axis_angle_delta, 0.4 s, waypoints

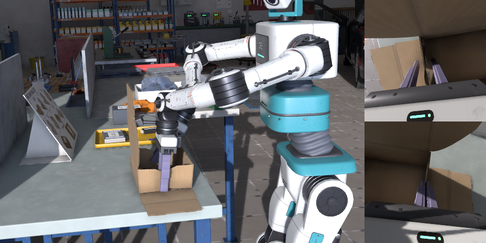R 512 -81 835, 57 9 -82, 15 -99 0, 3. L 484 157 824, 11 1 -99, 14 -99 0, 39. Base. Camera 472 1609 1355, -4 -97 -22, -100 5 -4

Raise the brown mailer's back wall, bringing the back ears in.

right position: -0.1 -0.1 -0.7; rotation: -0.46 0.80 0.39 0.2; gripper: 0.4
left position: 0.0 0.0 0.1; rotation: 0.90 0.43 -0.09 0.4; gripper: 4.6
base: 0.0 0.0 0.0
